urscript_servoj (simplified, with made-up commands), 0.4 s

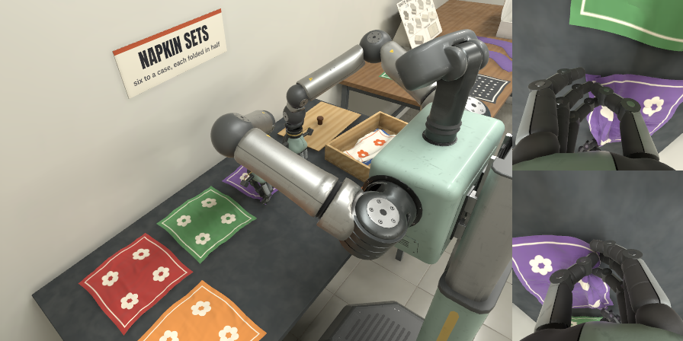R joints 111 22 -124 95 -62 15 -16, 560 -131 40, 3 0 -100, -100 4 -3, 0, tips 0 -8 145, 23 -1 144, 0 9 148, -23 -6 144. L joints 112 11 -126 92 -57 18 -8, 557 60 39, 3 0 -100, 100 4 3, 0, tips 0 -2 142, 23 -27 146, 0 -13 149, -23 6 144. Torso joints 650. Base. Camera -122 714 934, 56 -53 -64, -73 -67 -9
right: servoj([1.9328, 0.3767, -2.1691, 1.6640, -1.0740, 0.2646, -0.2732])
right: rq_move(255)
right: set_thumb([0.000, -0.008, 0.145])
right: set_index([0.023, -0.001, 0.144])
right: set_middle([0.000, 0.009, 0.148])
right: set_ring([-0.023, -0.006, 0.144])
left: servoj([1.9466, 0.1945, -2.1910, 1.6066, -1.0035, 0.3164, -0.1363])
left: rq_move(255)
left: set_thumb([0.000, -0.002, 0.142])
left: set_index([0.023, -0.027, 0.146])
left: set_middle([0.000, -0.013, 0.149])
left: set_ring([-0.023, 0.006, 0.144])
set_torso([0.650])
set_base([0.000, 0.000, 0.0000])

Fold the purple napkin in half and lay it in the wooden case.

right: servoj([1.9675, 0.3943, -2.1568, 1.7171, -1.0988, 0.2894, -0.2818])
right: set_thumb([0.000, 0.006, 0.138])
right: set_index([0.023, -0.002, 0.143])
right: set_middle([0.000, -0.004, 0.143])
right: set_ring([-0.023, -0.006, 0.143])
left: servoj([1.9904, 0.2123, -2.1844, 1.6664, -1.0055, 0.3466, -0.1200])
left: set_thumb([0.000, -0.007, 0.139])
left: set_middle([0.000, 0.001, 0.143])
left: set_ring([-0.023, 0.002, 0.144])
set_base([0.000, 0.000, 0.0004])
